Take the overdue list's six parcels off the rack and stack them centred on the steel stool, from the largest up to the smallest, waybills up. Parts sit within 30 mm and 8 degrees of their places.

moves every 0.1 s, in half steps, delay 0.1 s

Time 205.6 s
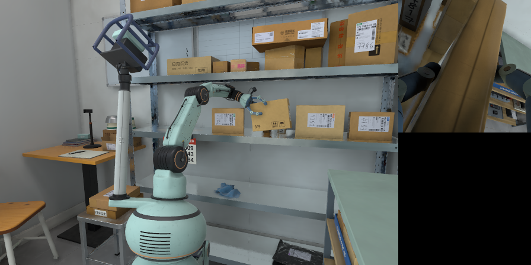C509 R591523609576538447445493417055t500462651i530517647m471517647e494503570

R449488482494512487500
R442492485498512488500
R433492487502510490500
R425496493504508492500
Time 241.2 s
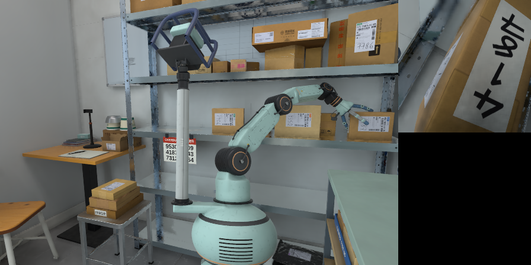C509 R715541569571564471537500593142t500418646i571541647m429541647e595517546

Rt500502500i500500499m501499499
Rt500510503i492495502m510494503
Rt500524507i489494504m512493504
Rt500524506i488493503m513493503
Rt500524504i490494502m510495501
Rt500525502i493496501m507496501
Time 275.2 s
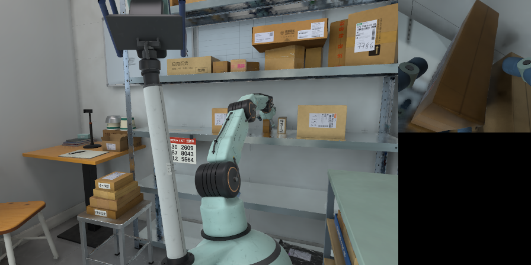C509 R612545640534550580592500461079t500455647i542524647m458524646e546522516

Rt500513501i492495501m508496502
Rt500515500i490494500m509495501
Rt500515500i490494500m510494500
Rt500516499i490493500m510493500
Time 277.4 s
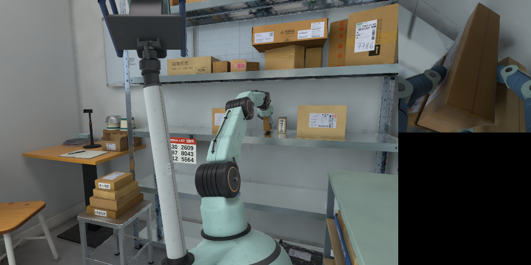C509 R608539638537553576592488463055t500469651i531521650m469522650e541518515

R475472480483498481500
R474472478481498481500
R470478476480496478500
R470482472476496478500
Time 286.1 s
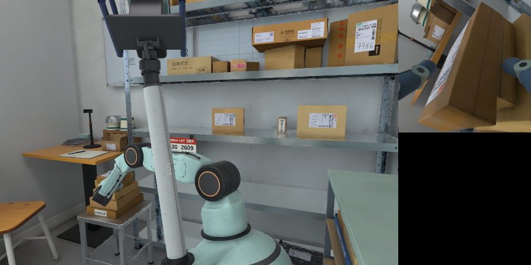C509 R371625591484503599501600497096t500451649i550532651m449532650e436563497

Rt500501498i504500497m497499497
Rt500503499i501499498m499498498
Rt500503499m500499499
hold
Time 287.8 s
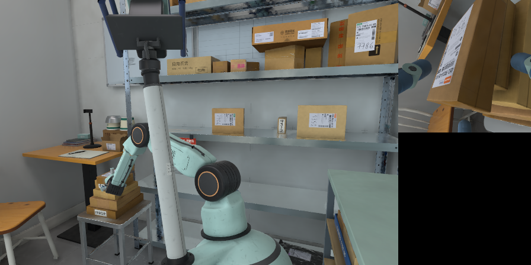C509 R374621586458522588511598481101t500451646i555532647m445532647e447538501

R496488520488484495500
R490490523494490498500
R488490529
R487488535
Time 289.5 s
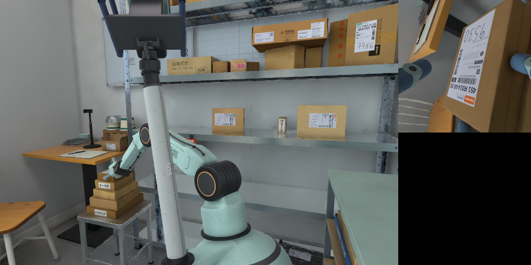C509 R368615606450529582515596475100t500451646i554532647m446532647e451544508

R504500494i491494500m508495499
R509500487i496497500m508494499
R515498481500502502500i495497500m504497500
R522496478t500498500i496498500m503498500
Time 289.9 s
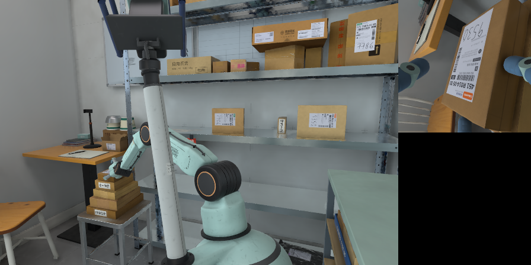C509 R370615603450529582515596475091t500448646i548528646m453527646e451541507

R526492474498504506500t500504500i489494500m508495500
R530486476497506508500t500500501i498499500m502499500
R534482481497508510500t500499500
R537478485497510514500t500498500
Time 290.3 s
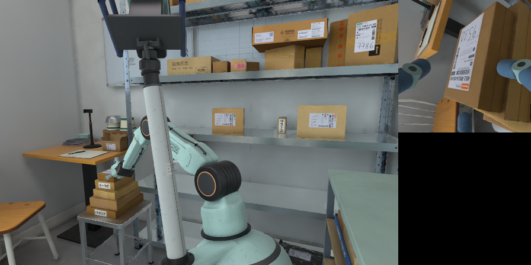C509 R376612598452528583508596473084t500449647i543525647m457525646e453533505

R539474491497514516500
R542470495497516518500
R550468500496518520500
R562464507494522524500
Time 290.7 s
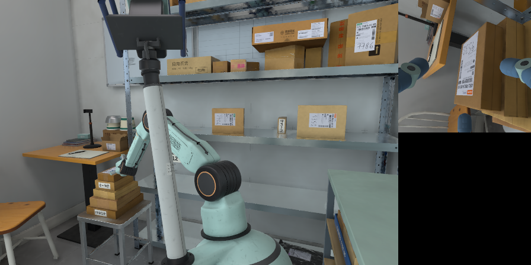C509 R386605597458523588492595471087t500448647i545526646m456526646e456526503

R575462516492530527500
R586460525492536531500
R598458532493540536500
R602458536493542538500
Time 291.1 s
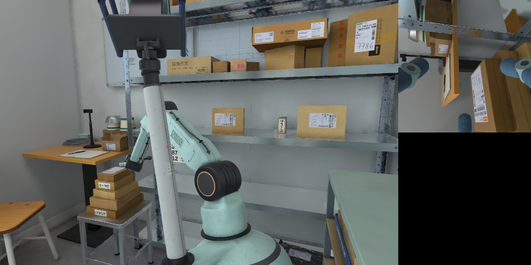C509 R405596601476520595463589472087t500448647i545526646m456526646e462519501

R604456536493544540500
R604456536493544540500
R600458534495544540500
R600456532497544540500
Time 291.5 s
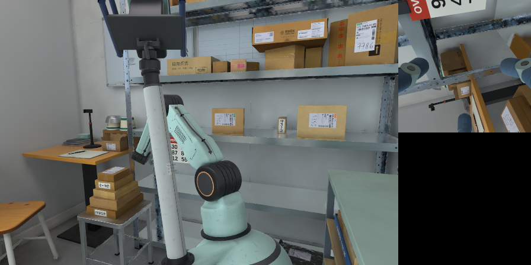C509 R428587608501520598432571486087t500448647i545526646m456526646e468513500

R600458528497544540500
R602460526499544540500
R600460524501544540500
R603458522501544540500
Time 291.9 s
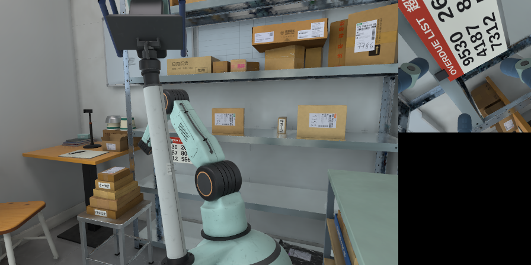C509 R451578613525525594413548511087t500448647i545526646m456526646e474508500

R603458518501542540500
R601460514503542538500
R599458512505542539500
R600460510507542539500
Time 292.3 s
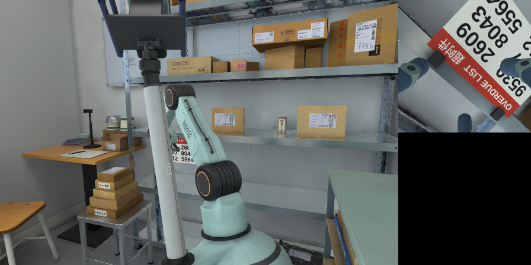C509 R474570616545532583411520540087t500448647i545526646m456526646e481503498

R596462505507540537500
R594462503507538535500
R588462503510536533500
R576470502508532529500
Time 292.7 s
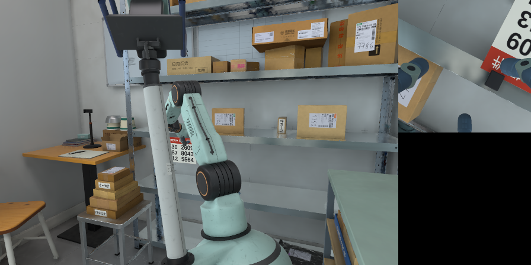C509 R494562616557541571424494564087t500448647i545526646m456526646e487500497

R548480500505520518500
hold
hold
hold
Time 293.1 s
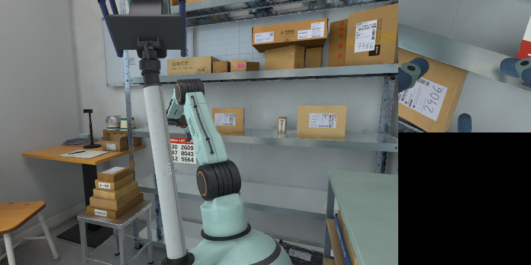C509 R501559615560544567431486571087t500448647i545526646m456526646e489499497

R528488500503512510500
R558478498508522521500
R568474499510526525500
R564474499510524523500
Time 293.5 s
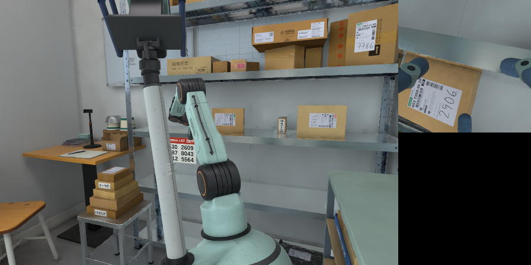C509 R510556615563548561443475578087t500448647i545526646m456526646e492498497

R564476497510524523500
R562480497508524523500
R564480497510524523500
R566482497510526523500
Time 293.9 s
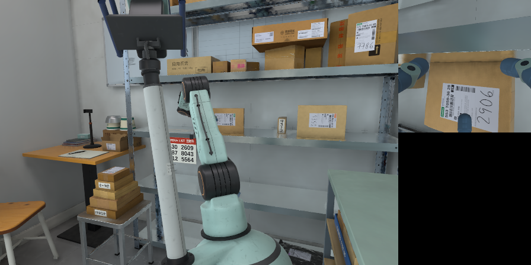C509 R524551614564554554463460584087t500448647i545526646m456526646e496497496

R569482495510526523500
R573484496512526523500
R579484494514528525500
R581486492516530527500
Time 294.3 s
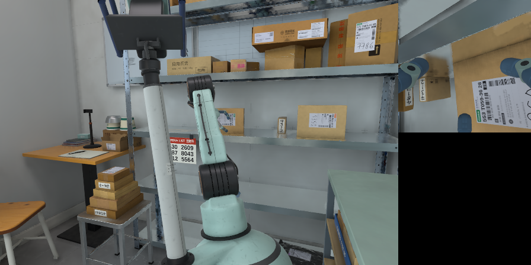C509 R540548612564561546489448584087t500448647i545526646m456526646e501496497

R583486492516530527500
R585486490516530527500
R583488490516530525500
R575488492516528523500
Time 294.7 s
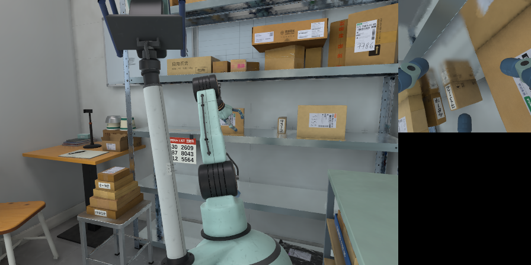C509 R558545610561568541519438576087t500448647i545526646m456526646e507496498

R569490495516524521500
R564492497516522521500
R560494499517522519500
R558496500517520519500
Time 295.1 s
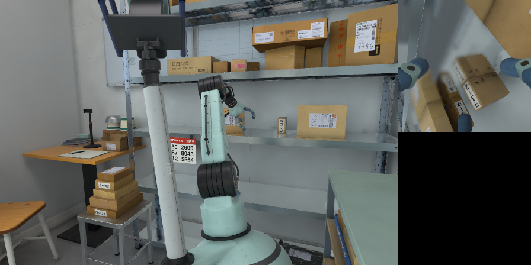C509 R572544608557573539542434563087t500448647i545526646m456526646e513497500

R556496504519518519500
R556496508521518520500
R551496514521518520500
R551498518522516522500
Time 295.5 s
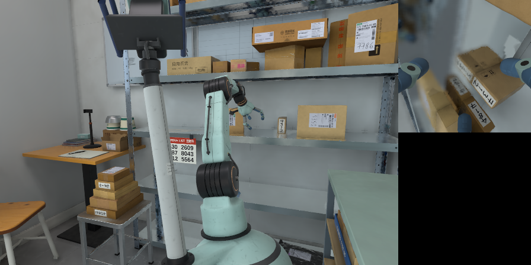C509 R583543610551575542559433545087t500448647i545526646m456526646e520500502

R550500522524516522500
R552500522526516522500
R552500526528516522500
R550498524526516522500
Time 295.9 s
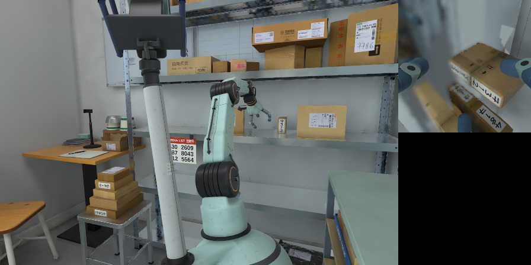C509 R594543615545573551574438524087t500448647i545526646m456526646e528503505

R543500519523512518500
R529500512515508511500
R515500507508504505500
hold
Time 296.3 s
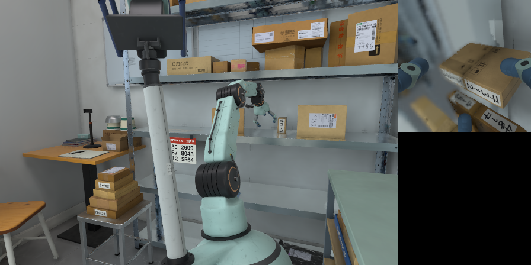C509 R601543618542571557581443512087t500448647i545526646m456526646e533506507

R500500500
hold
hold
hold
R510502505506502504500
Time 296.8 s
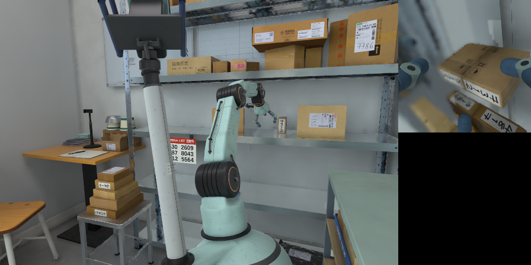C509 R601543618542571557581443512087t500448647i545526646m456526646e533506507

R521502510511506511500
R541504517519512517500
R553506520526516522500
R557508520528516524500
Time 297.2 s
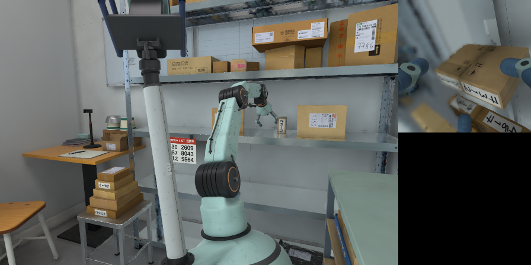C509 R607543621539568561587450500087t500448647i545526646m456526646e538510509

R555504516526516524500
R551506512522514522500
R549508510521514520500
R548510508519512515500
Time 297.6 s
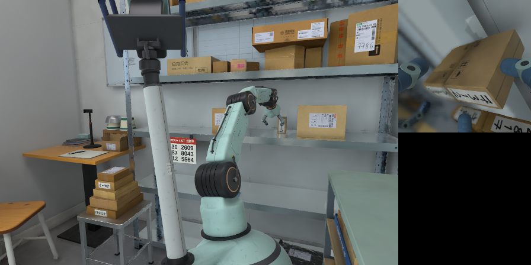C509 R619545624536563569593467482087t500448647i545526646m456526646e547515510

R542512505517510515500
R538510505515510515500
R531508508515510513500
R525510510515508513500
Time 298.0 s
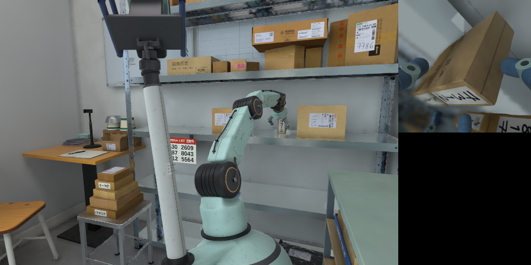C509 R628547625535558574594480471087t500448647i545526646m456526646e553520511

R523510512515506513500
R521510512515506511500
R517512513515506511500
R513514511511506513500
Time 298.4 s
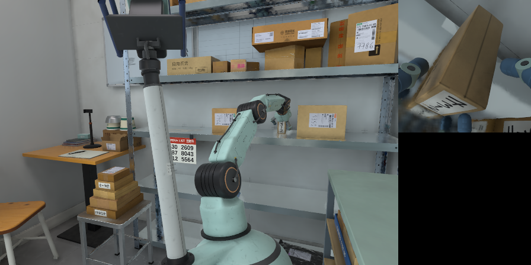C509 R632549628534552578593492464087t500448647i545526646m456526646e556524512

R511512509509504511500
R508508507
hold
hold
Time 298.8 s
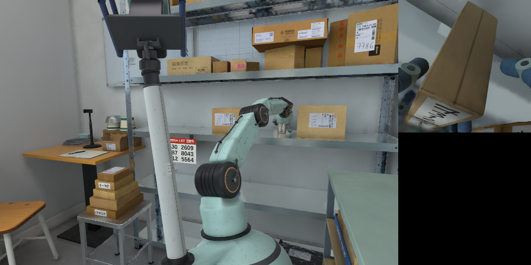C509 R635551629533550580592500462087t500448647i545526646m456526646e558527513

hold
Rt500518500i489493500m511493500
Rt500517501i491495502m508495502
Rt500517500i492495502m508495502
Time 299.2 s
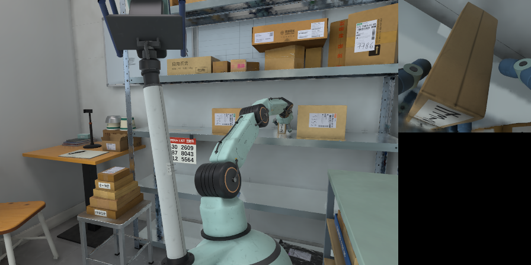C509 R634551629533550580593500462071t500459647i538522647m461523647e558527513

Rt500516499i492496502m507496502
Rt500518498i492494501m507494501
Ri491492501m508491501
Rt500514498i492490500m507489500
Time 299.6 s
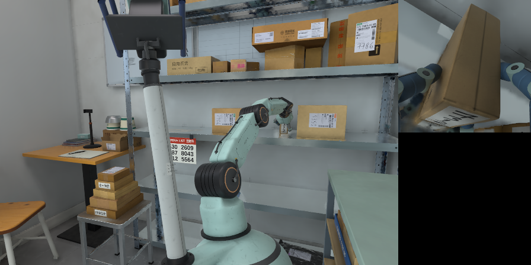C509 R634551629533550580593500462066t500464649i536524650m463525650e558527513

Ri493490499
Ri494491499m506489499
hold
hold
R494494498498502500500
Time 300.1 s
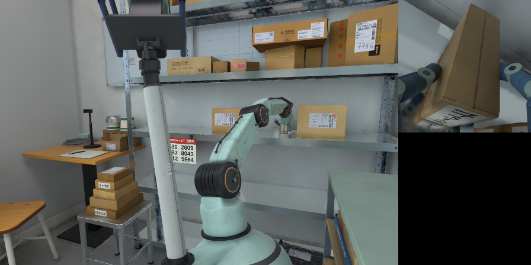C509 R634551629533550580593500462066t500463650i535523650m464525650e558527513

R490486495494504498500
R485476493492506493500
R483472491490508493500
R479468486488508493500
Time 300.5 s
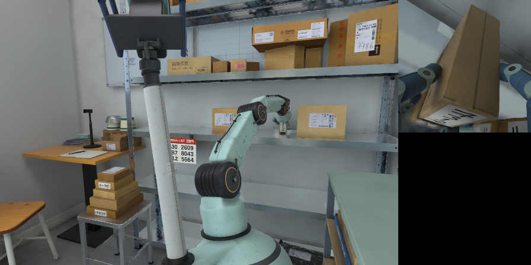C509 R632547628538553576591495459065t500463650i534523650m463524650e554523512

R477470484487510491500
R473472482483512489500
R471476480481514488500
R470478476479516488500
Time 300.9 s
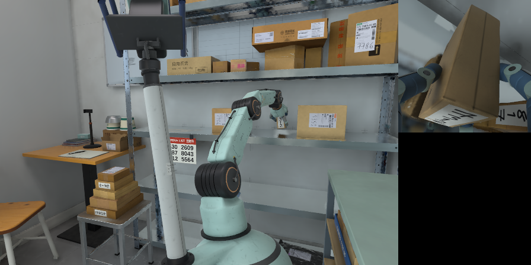C509 R626541624548559565586482453065t500463650i534523650m463524650e548518512

R466482471479516488500
R462484467477518486500
R461486463475518486500
R461490463475520486500
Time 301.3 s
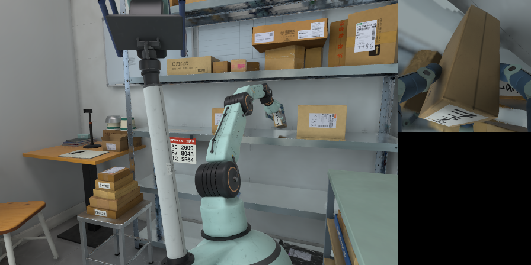C509 R619538616561564547577466447065t500463650i534523650m463524650e539513512

R459492461475520486500
R455492456475520486500
R453490454475520486500
R452490452473522486500
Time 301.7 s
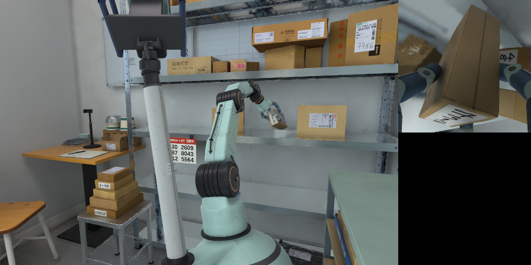C509 R610536607573563526565448444065t500463650i534523650m463524650e530510512

R450490450473524488500
R448492448473524488500
R448496450473522488500
R457504463477518490500
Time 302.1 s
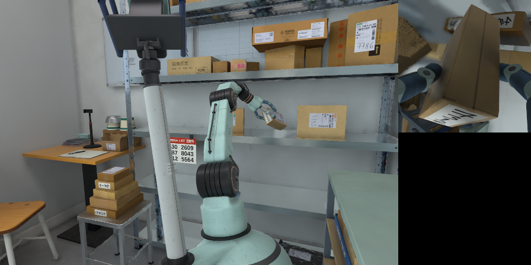C509 R599533596581559501550432447065t500463650i534523650m463524650e523510513

R467510479482512495500
R483508491488506497500
R494504498
hold
